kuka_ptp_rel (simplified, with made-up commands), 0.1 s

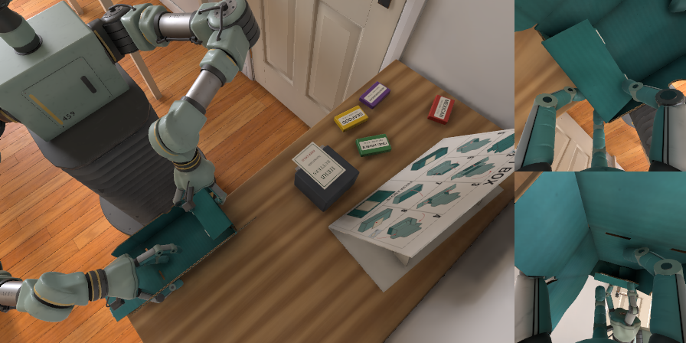R joints 67 36 -56 90 -103 72 49, 596 -58 45, 23 77 -59, -92 38 14, 75, tips 0 -44 147, 42 21 146, -39 22 147. L joints 110 29 -104 103 -110 89 -52, 523 103 57, 20 -7 -98, -15 -99 4, 50, tips 0 44 145, 20 -20 144, -22 -16 144. Torso joints 203. Base. Camera 854 58 804, -37 23 -90, 65 76 -7

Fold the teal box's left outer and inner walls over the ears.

R: PTP_REL {A1 -0.04, A2 -0.08, A3 -0.03, A4 -0.11, A5 -0.03, A6 -0.06, A7 -0.06}
R: GRIP(102.8)
R: SET_index({index_x -1.8, index_y 0.5, index_z 0.7})
L: PTP_REL {A1 0.13, A2 -0.02, A3 -0.02, A4 0.37, A5 -0.33, A6 -0.01, A7 0.59}
L: GRIP(34.8)
L: SET_index({index_x -0.7, index_y 0.5, index_z -1.3})
L: SET_middle({middle_x 2.1, middle_y 1.3, middle_z -1.5})
